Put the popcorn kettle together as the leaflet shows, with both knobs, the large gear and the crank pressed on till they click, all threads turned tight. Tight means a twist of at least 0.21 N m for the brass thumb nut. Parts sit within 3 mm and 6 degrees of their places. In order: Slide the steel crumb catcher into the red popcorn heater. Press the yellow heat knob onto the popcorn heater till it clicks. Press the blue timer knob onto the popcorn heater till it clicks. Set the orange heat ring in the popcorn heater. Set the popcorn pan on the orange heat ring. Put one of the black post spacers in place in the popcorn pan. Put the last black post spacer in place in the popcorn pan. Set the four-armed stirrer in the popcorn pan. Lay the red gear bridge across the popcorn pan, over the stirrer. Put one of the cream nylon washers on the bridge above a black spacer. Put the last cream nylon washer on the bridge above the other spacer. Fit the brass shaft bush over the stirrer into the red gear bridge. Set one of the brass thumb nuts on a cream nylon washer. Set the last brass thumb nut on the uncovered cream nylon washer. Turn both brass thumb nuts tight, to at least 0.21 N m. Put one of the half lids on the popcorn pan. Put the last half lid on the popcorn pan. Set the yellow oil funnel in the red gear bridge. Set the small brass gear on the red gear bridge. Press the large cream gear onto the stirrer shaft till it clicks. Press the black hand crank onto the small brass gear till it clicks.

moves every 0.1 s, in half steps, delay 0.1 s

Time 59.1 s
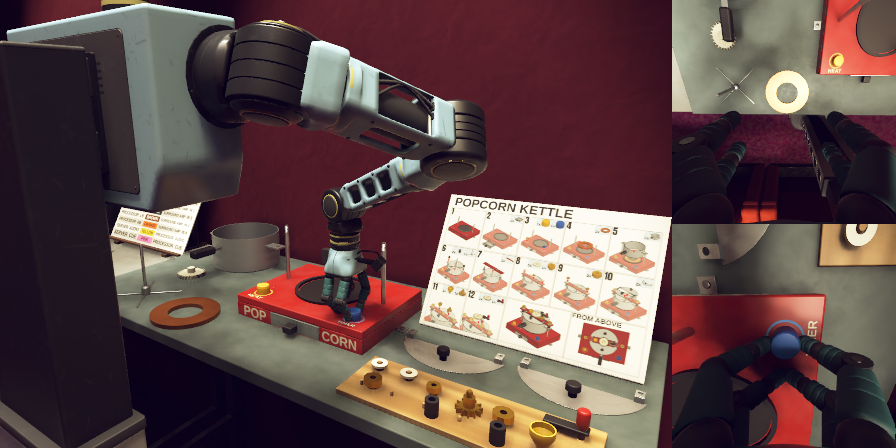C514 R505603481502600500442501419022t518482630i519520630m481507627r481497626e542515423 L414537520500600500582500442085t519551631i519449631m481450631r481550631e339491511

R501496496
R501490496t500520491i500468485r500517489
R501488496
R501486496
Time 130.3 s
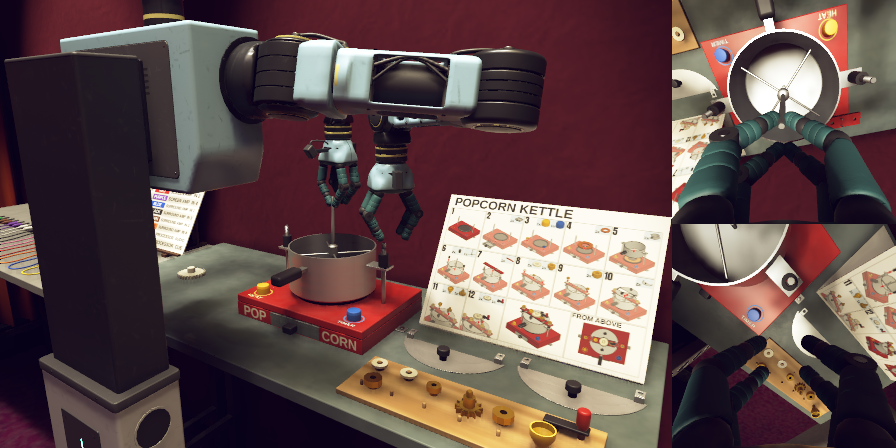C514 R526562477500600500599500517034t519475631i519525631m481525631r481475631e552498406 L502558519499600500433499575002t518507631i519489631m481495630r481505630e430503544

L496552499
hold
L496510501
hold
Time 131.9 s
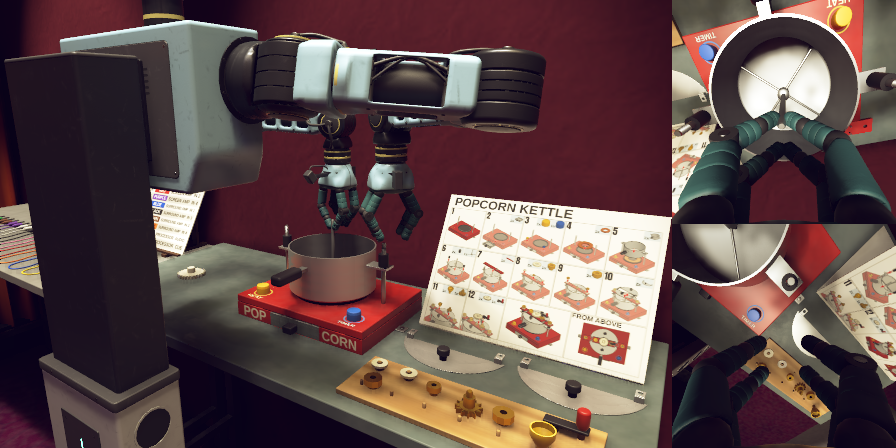C514 R526562477500600500599500517034t519475631i519525631m481525631r481475631e552498406 L501567519500600500434500575002t518507631i519489631m481495630r481505630e428506545

L493500503
L496504501
L496508499
L496512499
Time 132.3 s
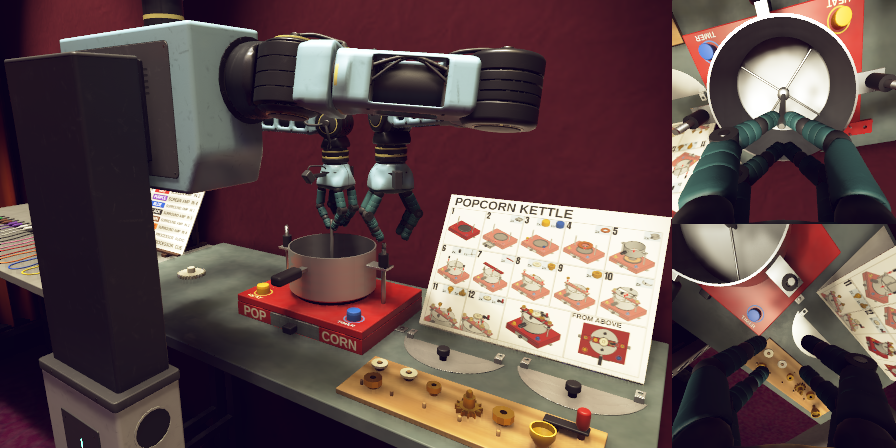C514 R526562477500600500599500517034t519475631i519525631m481525631r481475631e552498406 L501567520501600500433501574002t518507631i519489631m481495630r481505630e428507545

L496512499
L496512499
L496512499
hold
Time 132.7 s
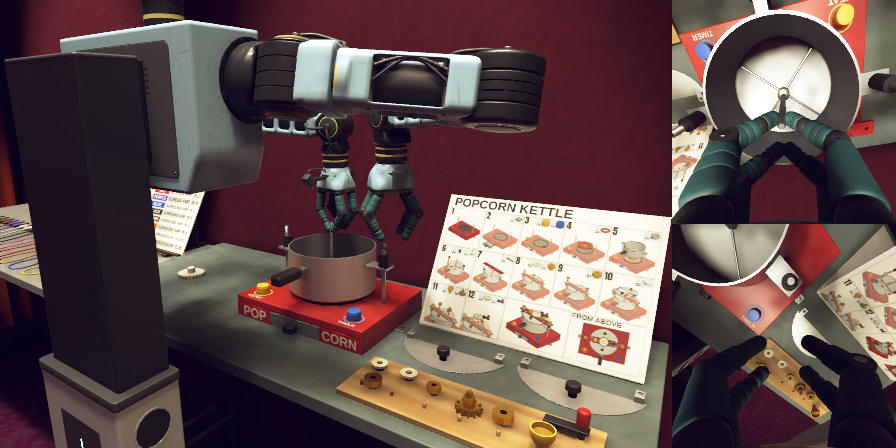C514 R526562477500600500599500517034t519475631i519525631m481525631r481475631e552498406 L501570520501600500433501574002t518507631i519489631m481495630r481505630e428508545

hold
hold
hold
L498506500
L498512500
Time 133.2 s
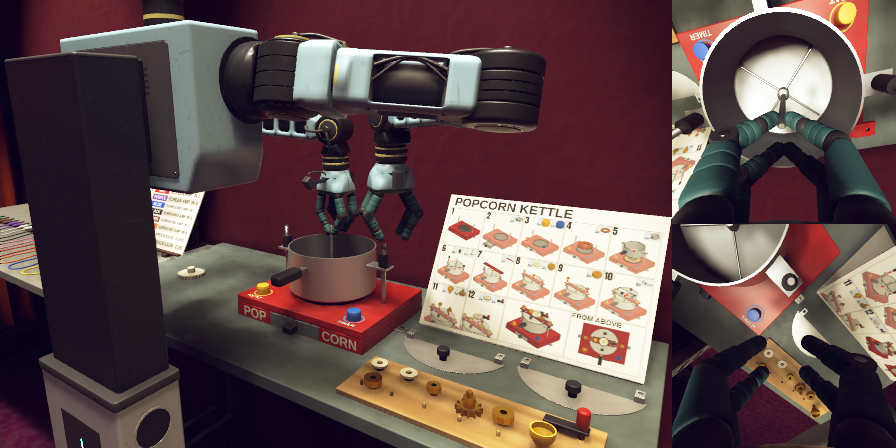C514 R526562477500600500599500517034t519475631i519525631m481525631r481475631e552498406 L501571520501600500433501574002t518507631i519489631m481495630r481505630e428508545

hold
Lt500488494i500523488
L496502499
hold
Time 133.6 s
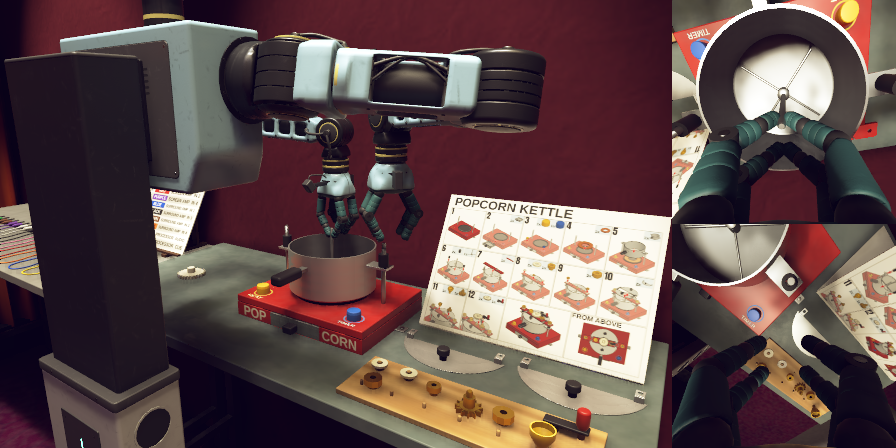C514 R526562477500600500599500517034t519475631i519525631m481525631r481475631e552498406 L501572520501600500433501574002t518507631i519489631m481495630r481505630e428509544

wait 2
Lt500490496i500517492m500512494r500488494
Lt500497499i500506498m500504498r500496498
Lt500501500i500499500m500499500r500501500
Lt500503500i500497500m500497500r500503500
Lt500505500i500495500m500495500r500505500
Lt500511499i500491499m500491500r500509500
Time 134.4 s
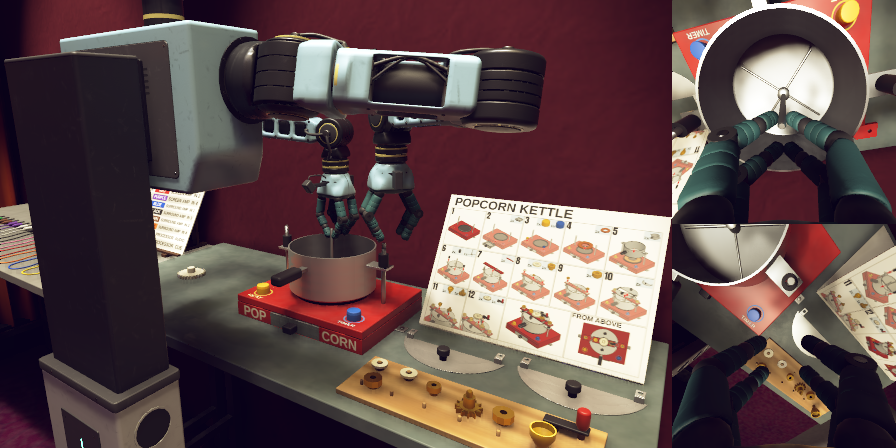C514 R526562477500600500599500517034t519475631i519525631m481525631r481475631e552498406 L501572520501600500433501574008t518510632i519486632m481492630r481508630e428509544

Lt500508499i500493499m500491500r500509500
Li500498500m500493501r500507501
L498496500t500501500i500501500
L498486500
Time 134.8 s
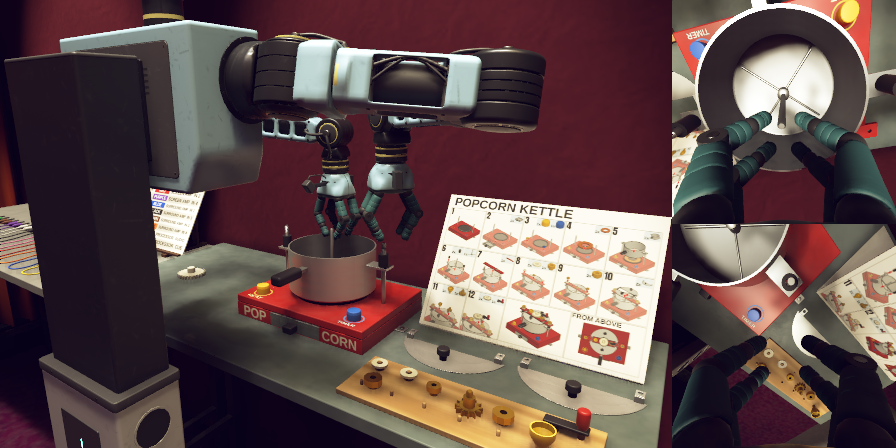C514 R526562477500600500599500517034t519475631i519525631m481525631r481475631e552498406 L501572520501600500433501574021t518518631i519481631m481483631r481517631e428509544

L498470500
L496454499r500501500
L496444499
L496444499
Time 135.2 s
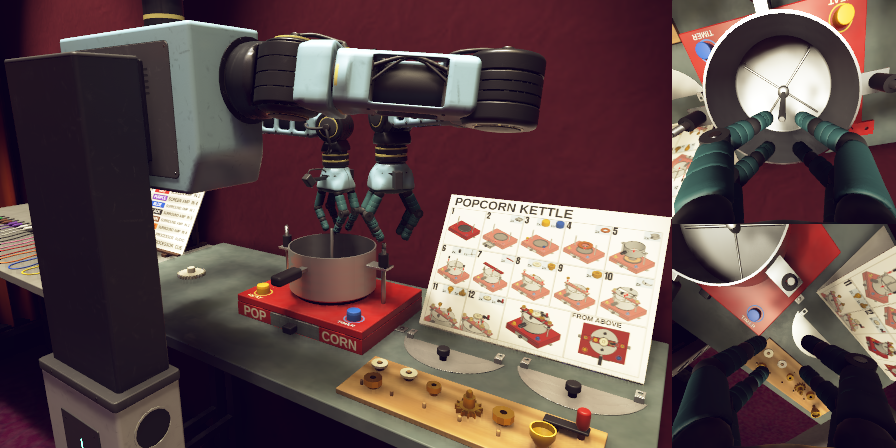C514 R526562477500600500599500517034t519475631i519525631m481525631r481475631e552498406 L501566520501600500433501574020t518518631i519481631m481483631r481518631e428506545

L496450499
L496466499
hold
hold
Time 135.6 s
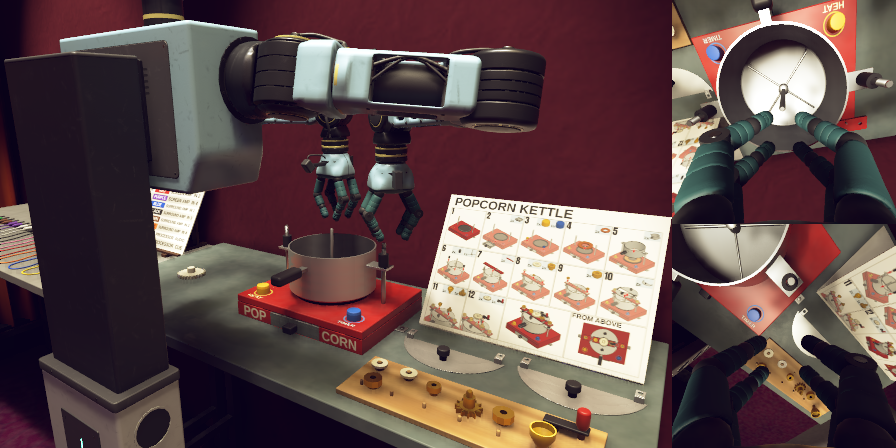C514 R526562477500600500599500517034t519475631i519525631m481525631r481475631e552498406 L500561520501600500433501574020t518518631i519482631m481483631r481518631e428504546

L498496500
hold
hold
B504497500
B513490500
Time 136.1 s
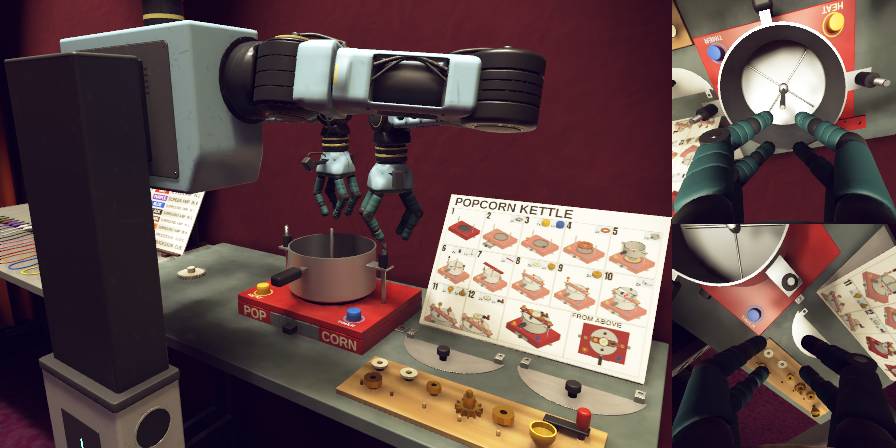C514 R526561477500600500599500517034t519475631i519525631m481525631r481475631e552498406 L501560520501600500433501574020t518518631i519482631m481483631r481518631e428504546

B523483500
B527480500
R510504502500500502500 B522484500
hold
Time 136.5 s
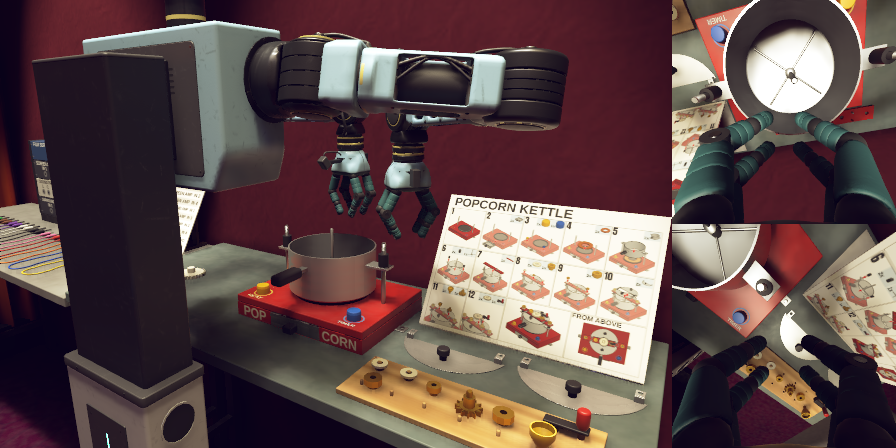C514 R541563482499600500599501517034t519475631i519525631m481525631r481475631e563498410 L515561525500600499433501574020t518518631i519482631m481483631r481518631e439504549

L485494493500500498500
hold
hold
R502502502
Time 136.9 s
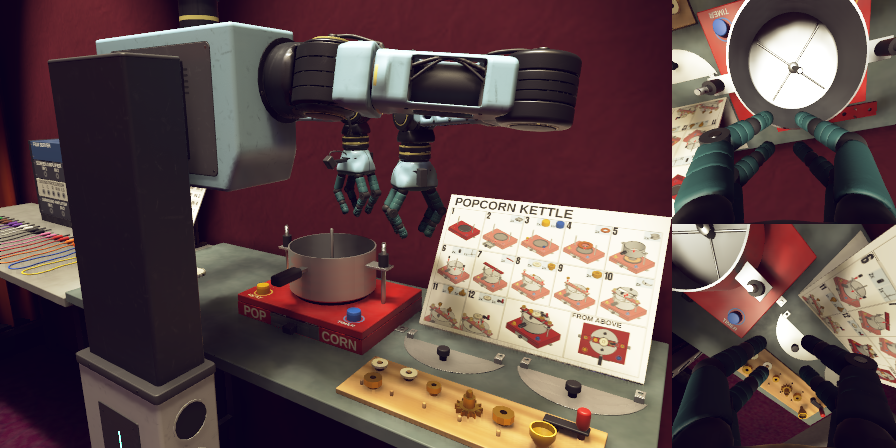C514 R537561481501600500599499517034t519475631i519525631m481525631r481475631e564498410 L511560523502600500433501574020t518518631i519482631m481483631r481518631e439504550

hold
hold
hold
hold
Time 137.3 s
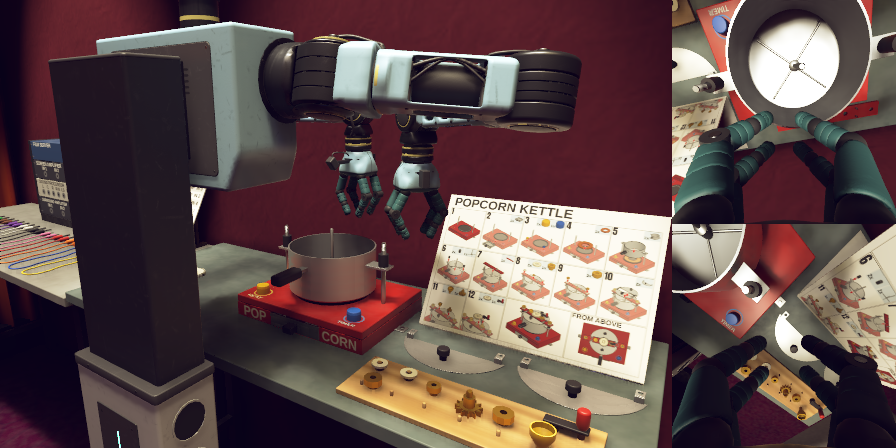C514 R539562482500600500599500517034t519475631i519525631m481525631r481475631e564498410 L513561524501600499433501574020t518518631i519482631m481483631r481518631e440504550

hold
hold
hold
L493510519500516500500t500498500i500503500m500503500r500497500
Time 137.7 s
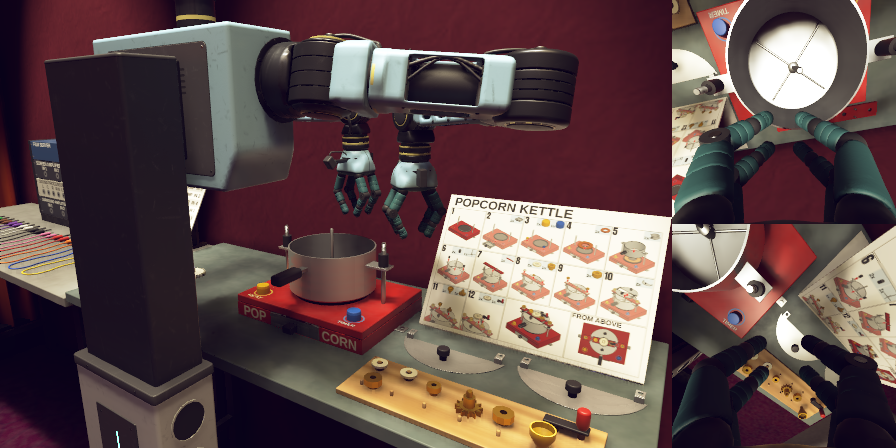C514 R538562481500600500599500517034t519475631i519525631m481525631r481475631e564498410 L512560524501600499433501574020t518518631i519482631m481483631r481518631e440504550

L483518542500534500500t500495500i500505500m500505500r500495500
L470532572502560500500i500505500m500505500r500495500
L460544595502580500500t500495500i500505500m500505500r500495500
L455554612502596500500t500495500i500505500m500505500r500495500
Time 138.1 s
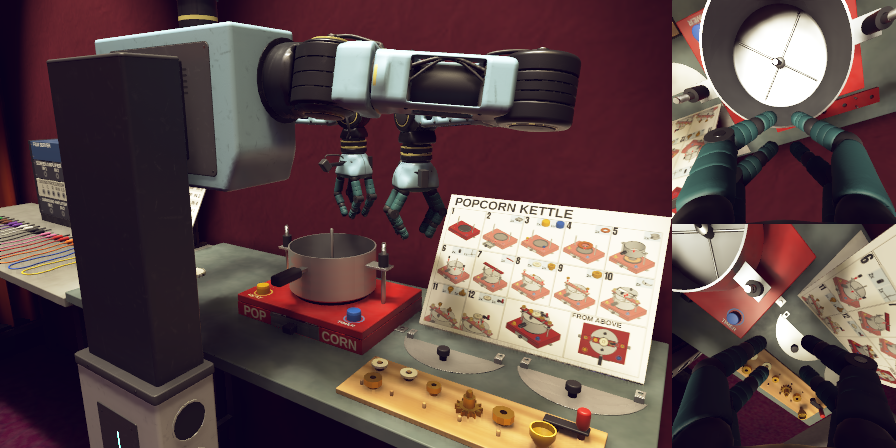C514 R538562481500600500599500517034t519475631i519525631m481525631r481475631e564498410 L509564532501600500453501588011t518513631i519486631m481487631r481513631e435505553

L454564620502602500500t500495500i500505500m500505500r500495500
L454578618502600500500t500495500i500505500m500505500r500495500
L455592610502594500500t500495500i500505500m500505500r500495500
L459604599502586500500t500495500i500505500m500504500r500495500
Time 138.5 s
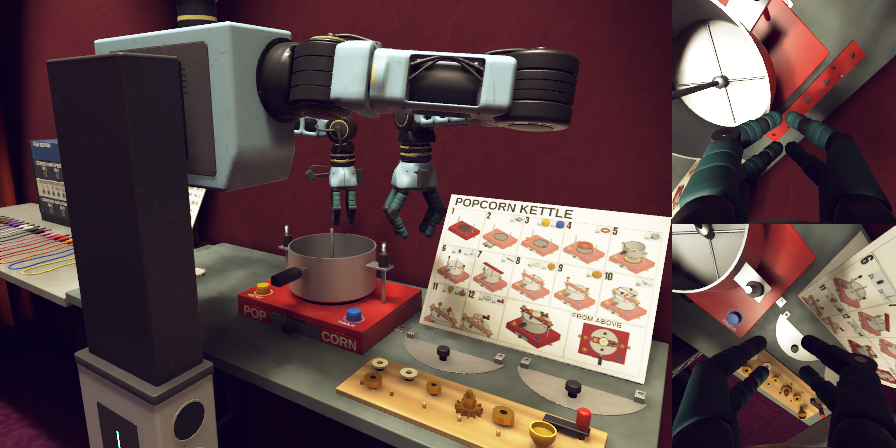C514 R538562481500600500599500517034t519475631i519525631m481525631r481475631e564498410 L503576550500600499504501600000t518507631i519492631m481493631r481508631e427507556

L463614589502578500500t500497499i500505498m500505498r500495498
L466616582502570500500t500493497i500511495m500511495r500489495
L470612572502564500500t500496498i500507497m500507497r500493497
L474596561502552498500
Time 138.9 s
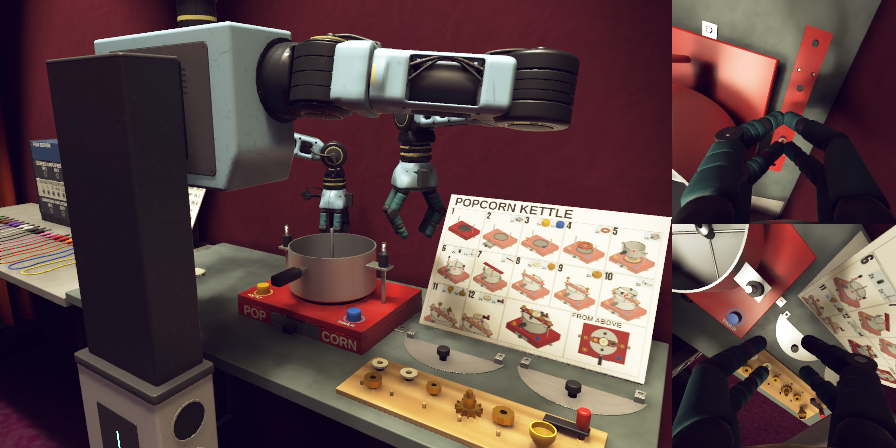C514 R538562481500600500599500517034t519475631i519525631m481525631r481475631e564498410 L498593563499600499542501591000t518506631i519494631m481494631r481506631e426514555

L480576545502542498500
L485548528502526498500i500506498r500494498
Lt500497499i500505498r500495498
hold
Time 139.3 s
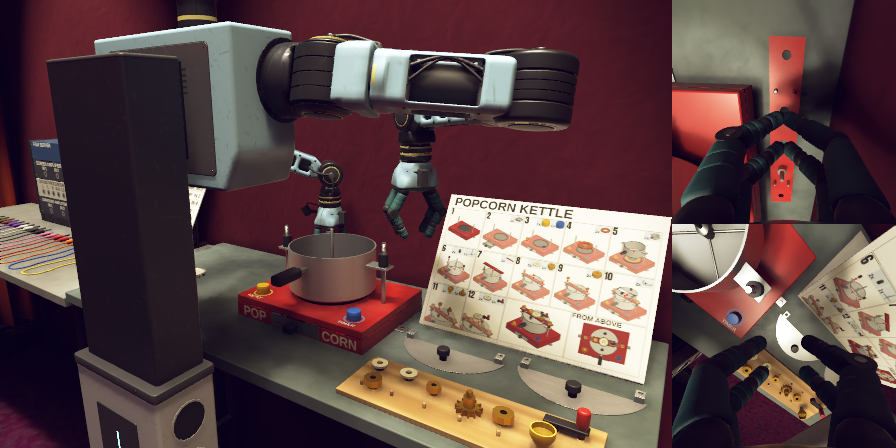C514 R538562481500600500599500517034t519475631i519525631m481525631r481475631e564498410 L495603569500600499557501582000t518506631i519493631m481494631r481506631e427518553

Lm500506497
L498500500
Lt500497498
Lm500505497
L498500500
L496514499t500498499m500505498
L496530499r500496498
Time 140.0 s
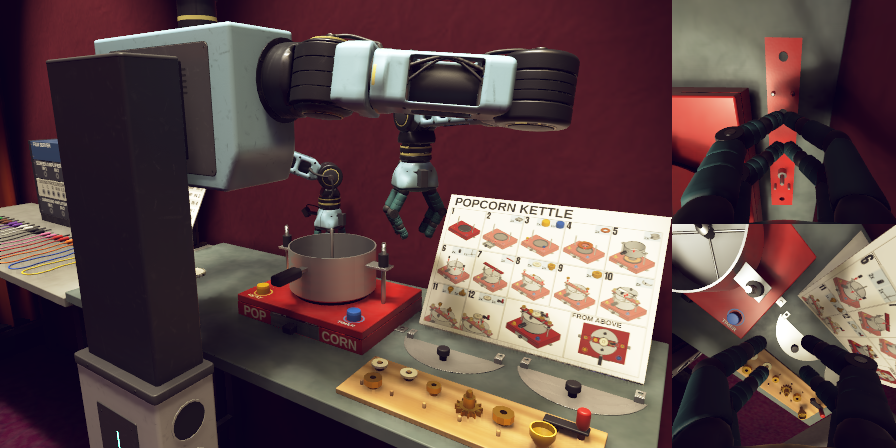C514 R538562481500600500599500517034t519475631i519525631m481525631r481475631e564498410 L496603570500600500558500581000t518506631i519493631m481494631r481506631e427518552

L494546497i500504498m500505498
L496552497
L496548497
L494536499i500504498r500496498
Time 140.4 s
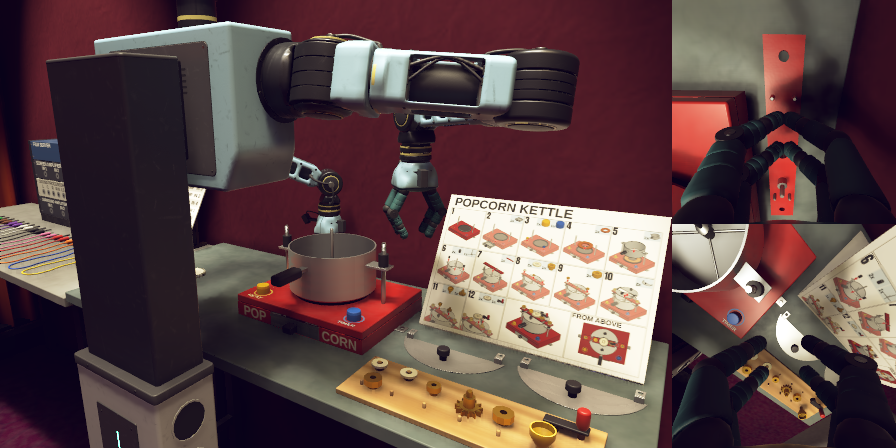C514 R538562481500600500599500517034t519475631i519525631m481525631r481475631e564498410 L495610569500600500558501582000t518506631i519493631m481494631r481506631e429522549

L491522503
L483510507
L475504516
L464500522t500498499m500504498
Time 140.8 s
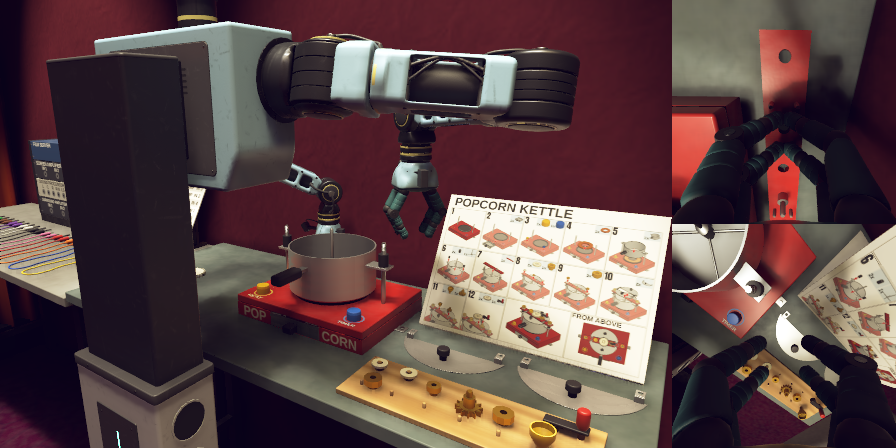C514 R538562481500600500599500517034t519475631i519525631m481525631r481475631e564498410 L494614570500600500558500581000t518506631i519493631m481494631r481506631e429523549

L452500531t500496498i500506497m500507497r500494497
L441500537t500493497i500511495m500512495r500489495
L434500542t500492496i500513494m500514493r500487493
L430500545
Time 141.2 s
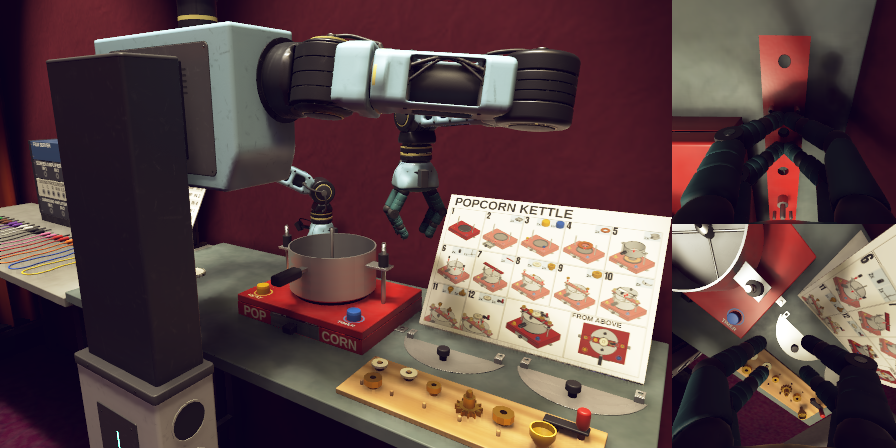C514 R538562481500600500599500517034t519475631i519525631m481525631r481475631e564498410 L488614574500600500558500581000t518506630i519494630m481495631r481506631e422523552

L429500547t500492497r500487494
L429498547r500487494
L429500547
L432500543t500491497i500513494m500514494r500486494
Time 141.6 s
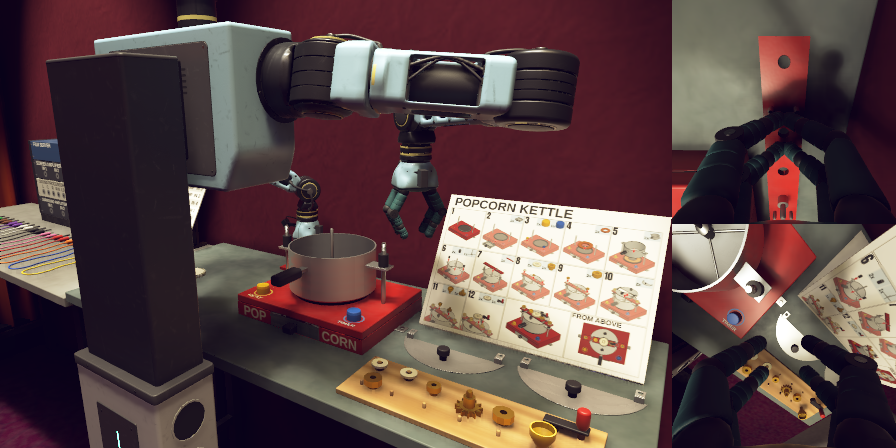C514 R538562481500600500599500517034t519475631i519525631m481525631r481475631e564498410 L477614582500600500558500581000t518505630i519494631m481495631r481506631e414522555

L439500538
L446500534
L457500527
L468498519m500514493
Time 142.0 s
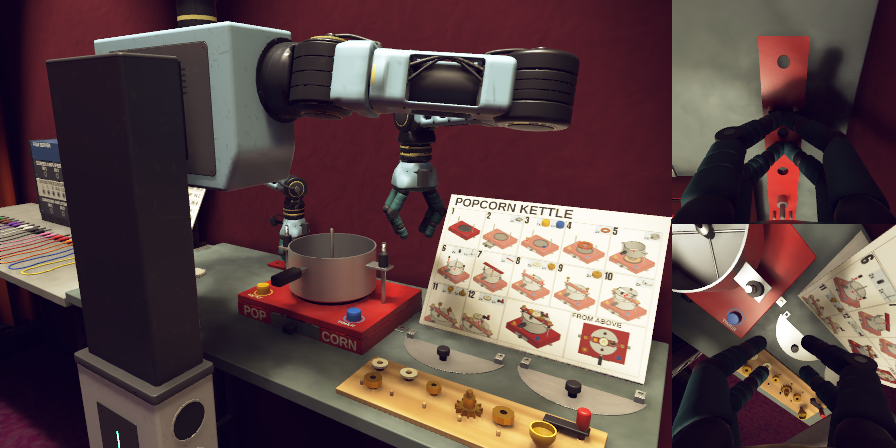C514 R538562481500600500599500517034t519475631i519525631m481525631r481475631e564498410 L468614588500600500558500582000t518505631i519494631m481495631r481506631e409521556

L480490511
L489478506
L494460501t501493496i500512494m500512494r500488494
L496444499t501492496i500513494m500513494r500487494
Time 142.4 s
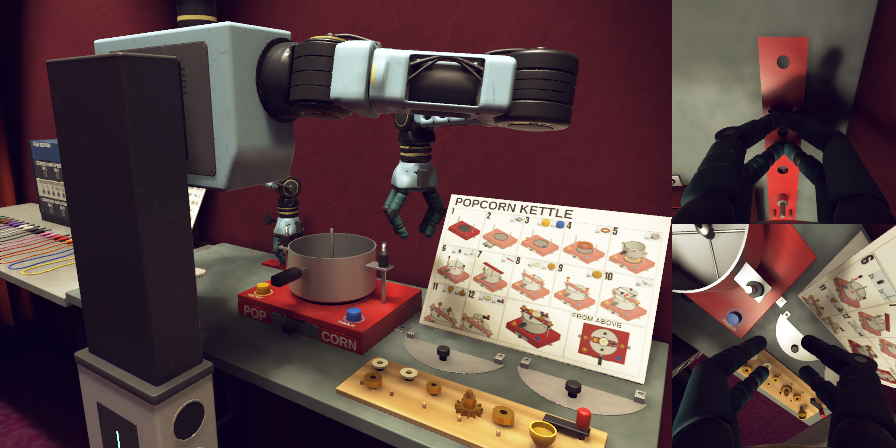C514 R538562482500600500599500517034t519475631i519525631m481525631r481475631e564498410 L465612590500600500558500582000t518505631i519494631m481495631r481506631e406519557

L498438498i500514493m500514493r500486493
L498440498t500492496
L498456498
hold
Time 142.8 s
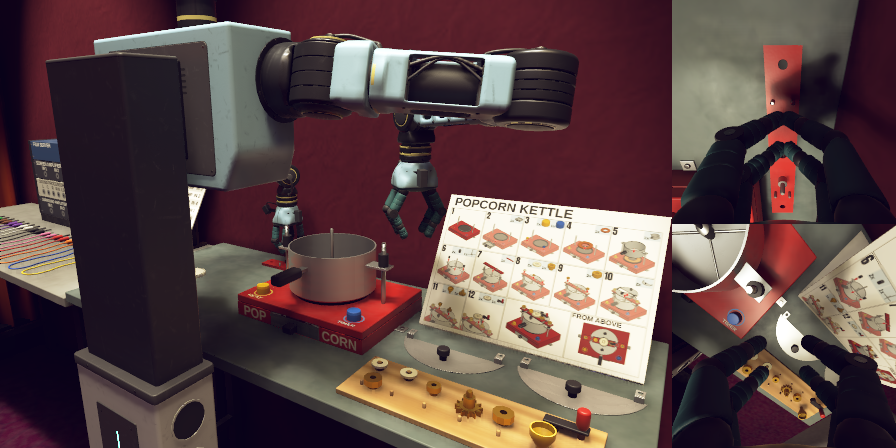C514 R538562481500600500599500517034t519475631i519525631m481525631r481475631e564498410 L465604590500600500558500582000t519505631i519494631m481495631r481506631e402515559

Lt500494497i500510495m500510495r500490495
Lt500498499i500505498m500505498r500495498
hold
Lt500498499i500505498
Lr500495498
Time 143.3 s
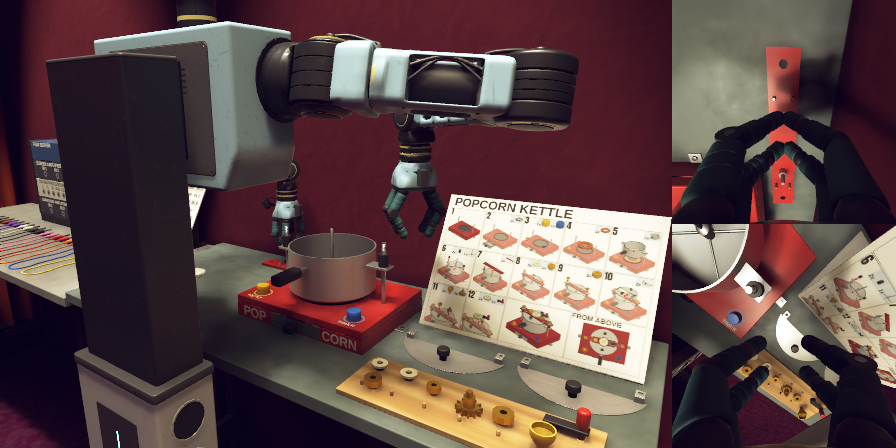C514 R538562482500600500599500517034t519475631i519525631m481525631r481475631e564498410 L465601590500600500558500582000t519506631i519493631m481494631r481507631e402514559

Lm500505497r500495497
Li500504497
L500500498t500498499i500504498
Lm500504498r500496498
Lm500504498
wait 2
Lt500501500i500501499m500501499r500499499
Lt500515504i500485504m500485504r500515504
Lt500535506i500465506m500469506r500539506
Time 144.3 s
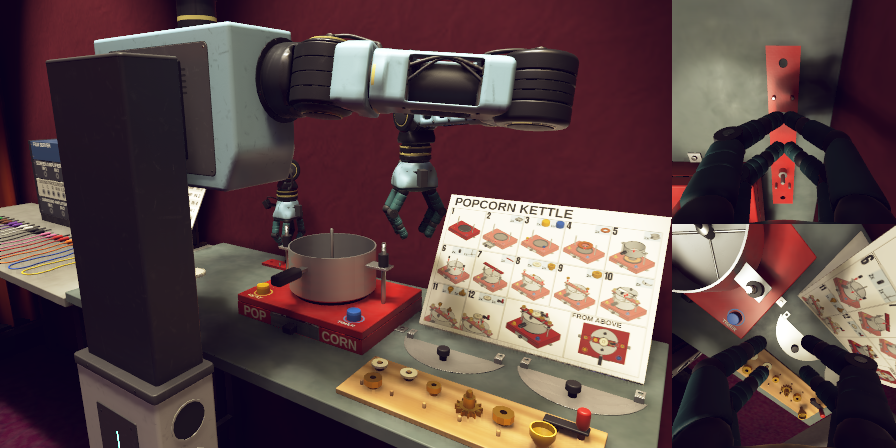C514 R538562482500600500599500517034t519475631i519525631m481525631r481475631e564498410 L465602590500600500558500582002t519509632i519491631m481492631r481509631e402515559

Lt500551501i500455503m500448502r500547503
Li500459499m500452498r500546497
Lt500528495i500466495m500464494r500532494
Lt500514496i500479495m500482495r500518495
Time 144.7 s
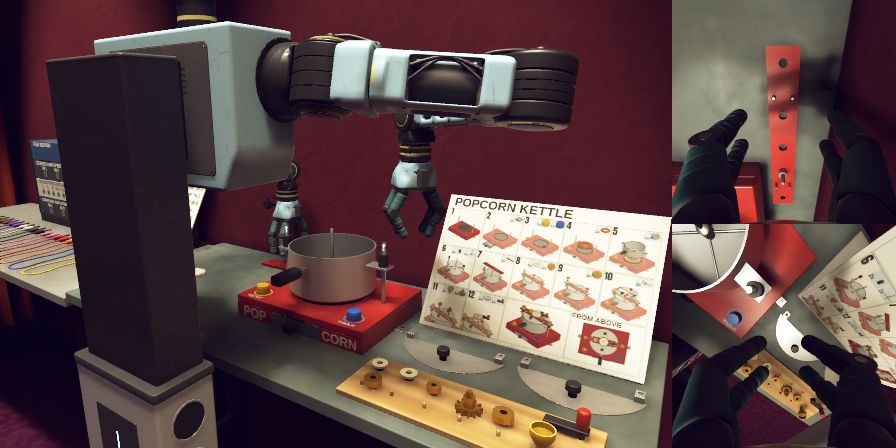C514 R538562482500600500599500517034t519475631i519525631m481525631r481475631e564498410 L465602590500600500558500582105t519562633i519440634m481438633r481562633e402515559

hold
Li500496498
L505498493t500489499i500511499m500511499r500489499
L517498485t500487500m500512500r500487500
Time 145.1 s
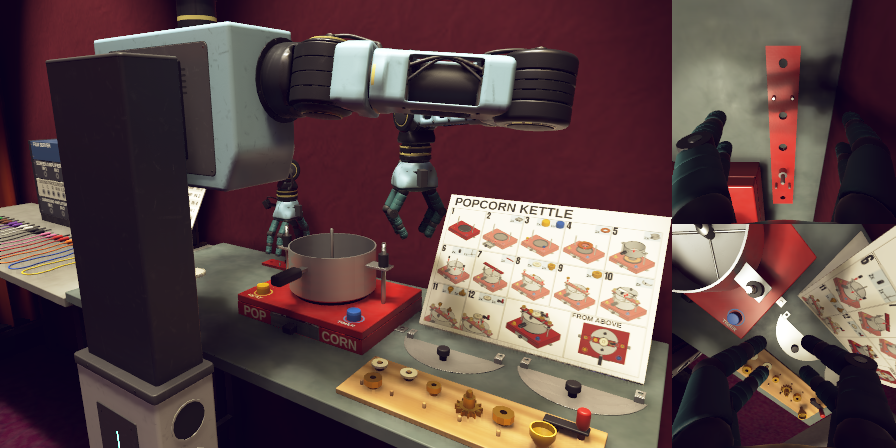C514 R538562482500600500599500517034t519475631i519525631m481525631r481475631e564498410 L466602589500600500558500582112t519564631i519436631m481435632r481565631e402515559

L535500471t500489500i500511500
L551502460t500489500i500511500m500510500r500489500
L558510455t500488498i500511500m500510500r500489500
L554520456t500489495i500511497m500510499r500489497
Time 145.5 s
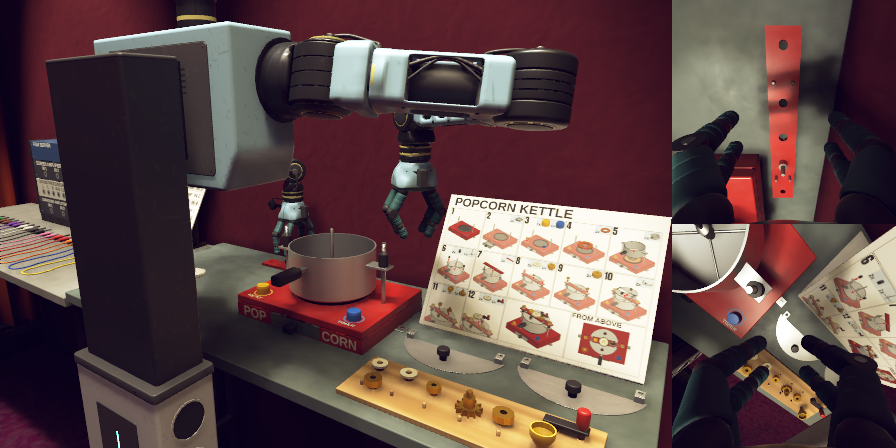C514 R538562482500600500599500517034t519475631i519525631m481525631r481475631e564498410 L472602585500600500558500582081t519548631i519450632m481449632r481550632e407516559

L542530464t500488487i500511491m500510493r500489491
L529536474500500498500t500495491i500511487m500511487r500489487
L517534485t500495492i500505491m500506491r500495491
Li500504493m500505492r500496493
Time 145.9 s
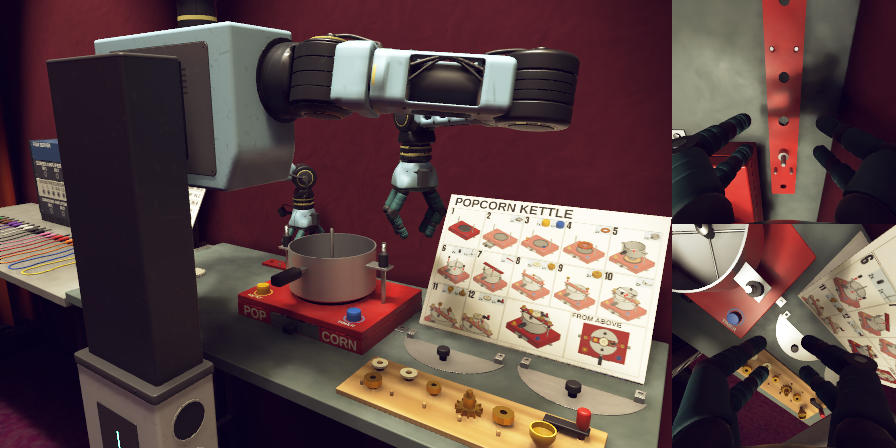C514 R538562481500600500599500517034t519475631i519525631m481525631r481475631e564498410 L478608580500600500558500582057t519537619i519463620m481462622r481537621e413519557

Lt500497499i500502501m500503501r500498501
Lt500493498i500510498m500510499r500490498
L498500498t500499499i500502499m500502499r500498499
Lt500496498i500506497m500506497r500494497
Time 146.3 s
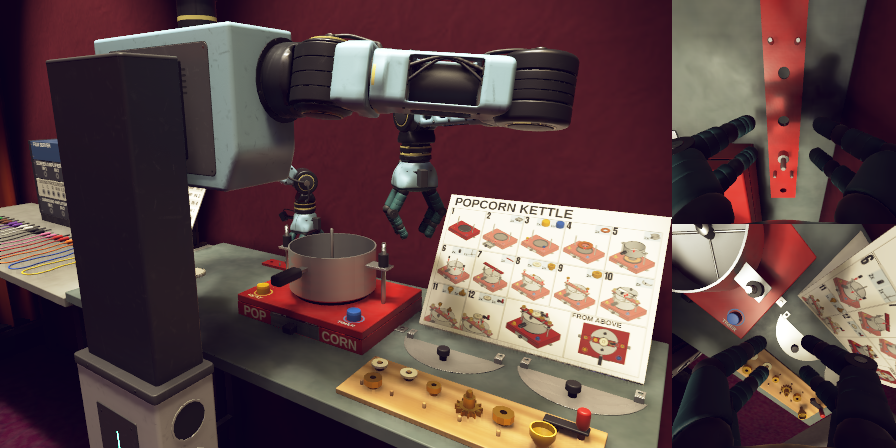C514 R538562481500600500599500517034t519475631i519525631m481525631r481475631e564498410 L478609580500600500558500582046t519532618i519469619m481468621r481531619e413520556

Lt500504500i500496498m500497497r500504498
L498508498i500496499m500497498r500504499
L498522498
L498540498
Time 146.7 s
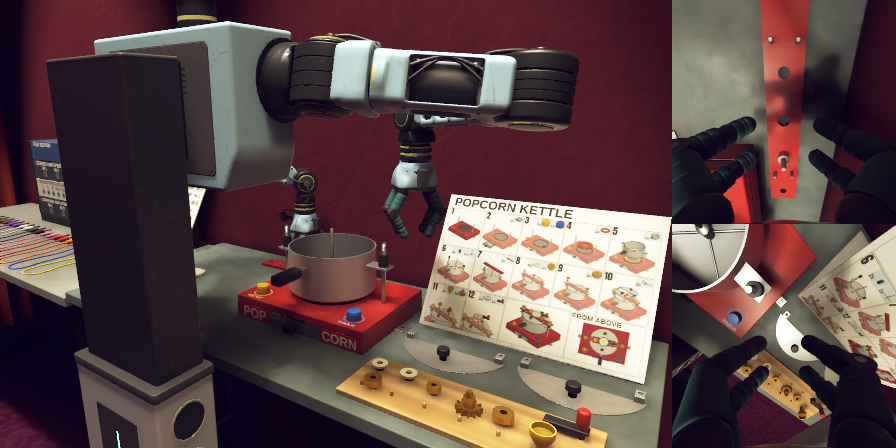C514 R538562481500600500599500517034t519475631i519525631m481525631r481475631e564498410 L479610580500600500558500582053t519535617i519466618m481466618r481534618e414520556

L496552497
L496556497502500500500
L496548497
L498536498
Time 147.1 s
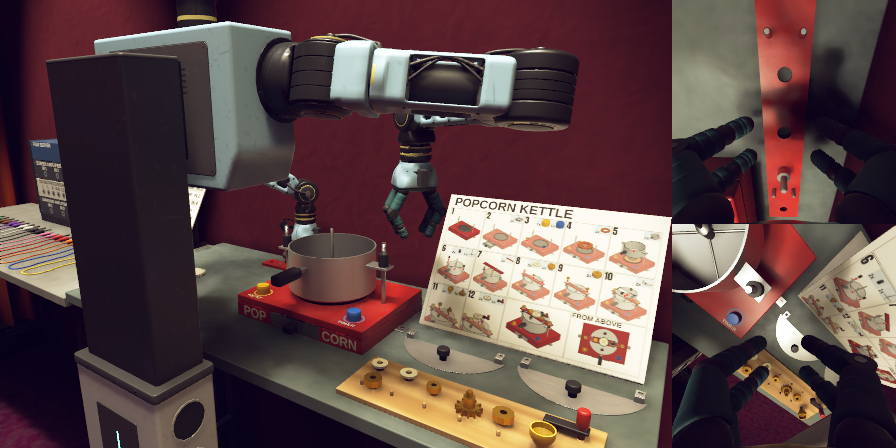C514 R538562481500600500599500517034t519475631i519525631m481525631r481475631e564498410 L478618580500600500558500582054t519535618i519465618m481465618r481535618e417524553

hold
hold
hold
hold
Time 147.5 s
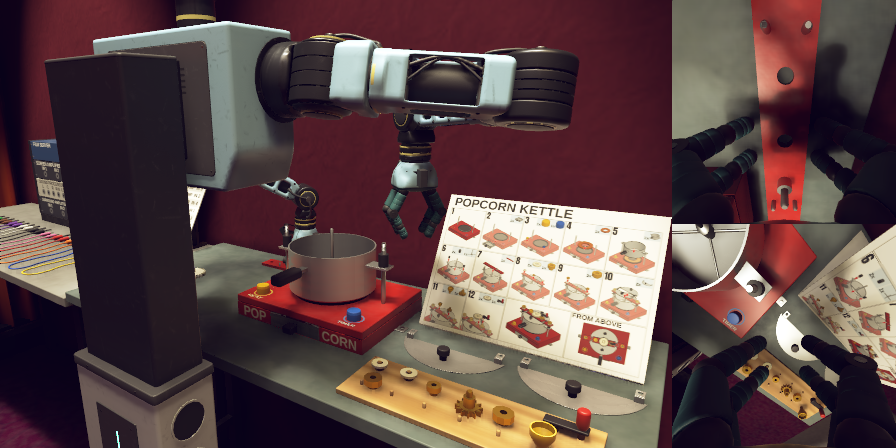C514 R538562481500600500599500517034t519475631i519525631m481525631r481475631e564498410 L478619580500600500558500582053t519535618i519465617m481465617r481535618e419525552

hold
L498506500500498500500t500493495i500507495m500507495r500493495
hold
L498506500t500494495i500506495m500506495r500494495
Lt500496496i500504496m500504496r500496496
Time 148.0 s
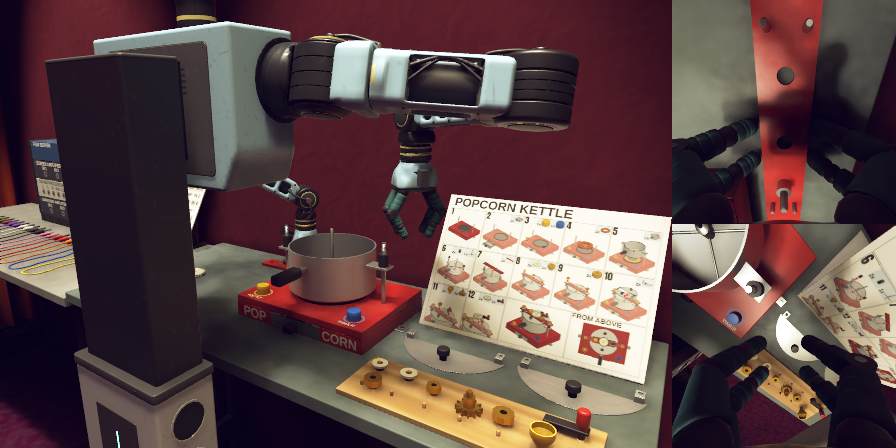C514 R538562482500600500599500517034t519475631i519525631m481525631r481475631e564498410 L479620580500600500557500582041t519529613i519471613m481471613r481529613e419526552

Lt500499500i500501500m500501500r500499500
Lt500493497i500512495m500512495r500488495
Lt500485493i500523488m500523488r500477488
Lt500479487i500529479m500529479r500471479
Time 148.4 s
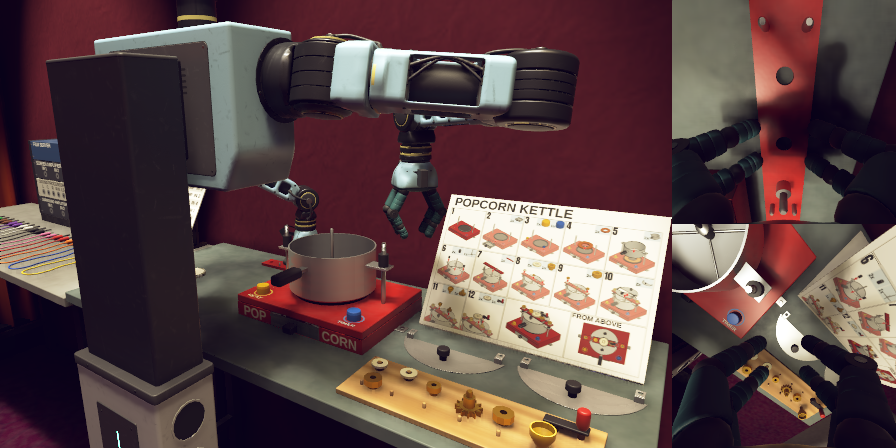C514 R538562481500600500599500517034t519475631i519525631m481525631r481475631e564498410 L479620580500600500557500582036t519526611i519474612m481474612r481527612e419526552

Lt500482489i500527481m500527481r500473481
Lt500484486i500523479m500523479r500476479
Lt500483486i500524478m500524478r500476478
L498500500
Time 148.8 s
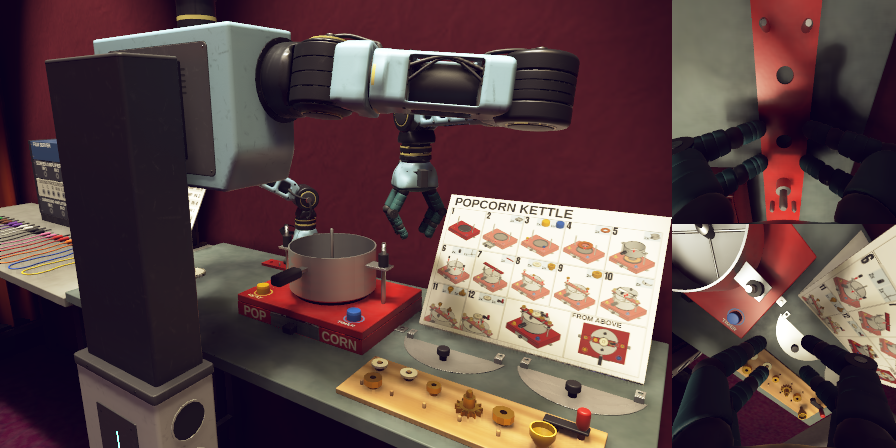C514 R538562481500600500599500517034t519475631i519525631m481525631r481475631e564498410 L479620580500600500557500582030t519523610i519477610m481477610r481523610e419525552

L496482499
L498456500
L498418498
L499388492e460440536
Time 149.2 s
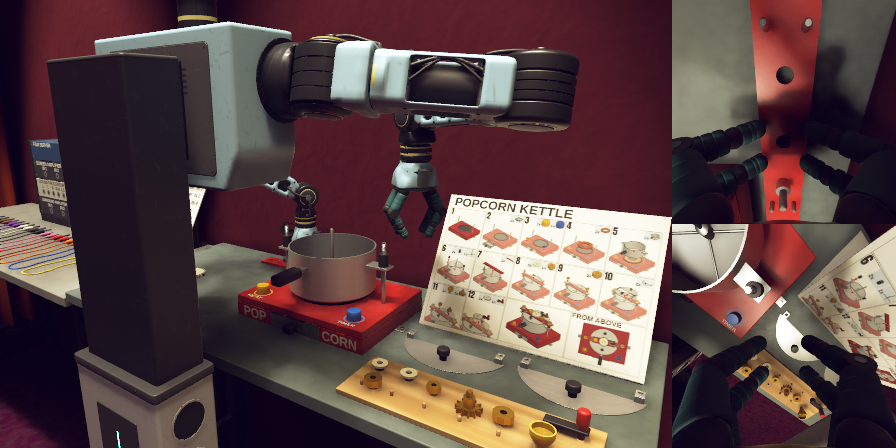C514 R538562482500600500599500517034t519475631i519525631m481525631r481475631e564498410 L479615580500600500557500582030t519523610i519477610m481477610r481523610e416523554

L501364482e459430538
L505354470
L509352461
L512354453
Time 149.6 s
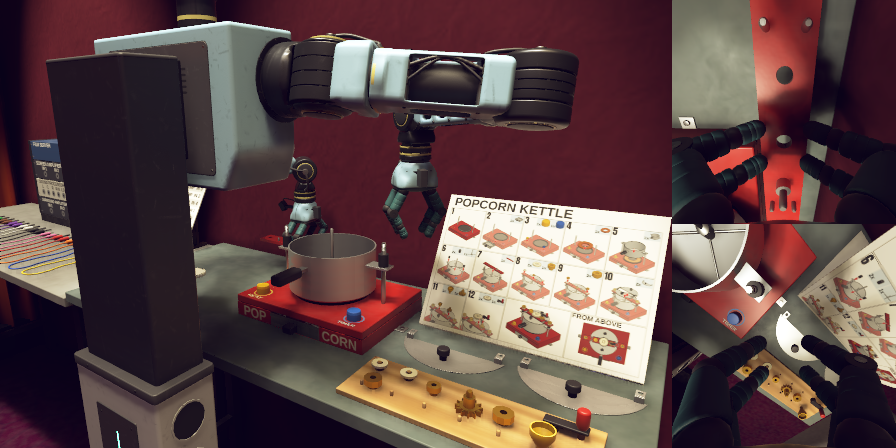C514 R538562481500600500599500517034t519475631i519525631m481525631r481475631e564498410 L479595577500600501557499582030t519523610i519477610m481477610r481523610e409512560

L516370442
L520388428
L526412405
L533434386
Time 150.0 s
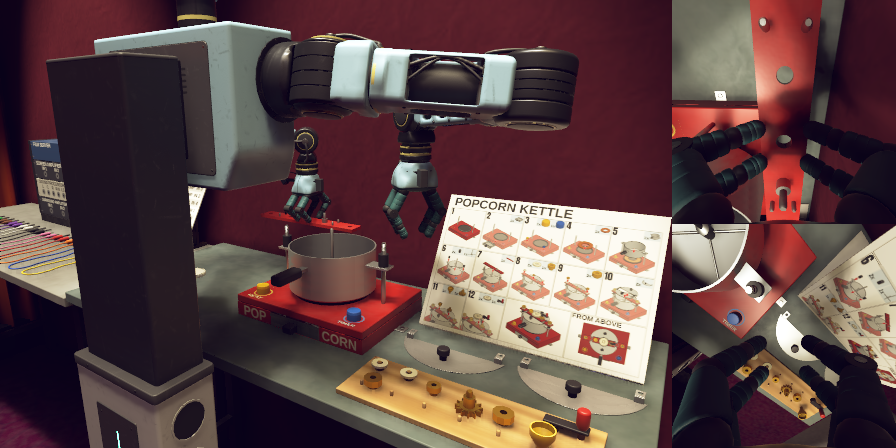C514 R538562482500600500599500517034t519475631i519525631m481525631r481475631e564498410 L482577567500600501557499582030t519523610i519477610m481477610r481523610e407505561

L538450368
L539458361
L540462355
L540464355e572494484
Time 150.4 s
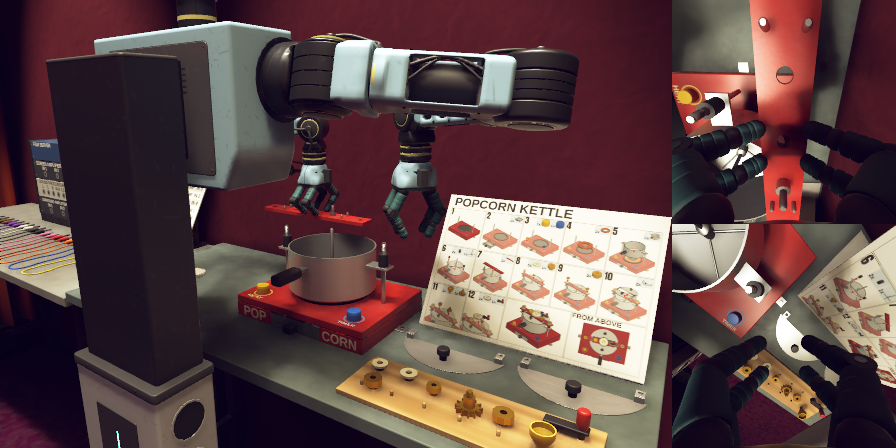C514 R538562481500600500599500517034t519475631i519525631m481525631r481475631e564498410 L490569544500600501557499582030t519523610i519477610m481477610r481523610e414504561

L540466357e579492479
L539470361500502500500
L533482378
L527496397
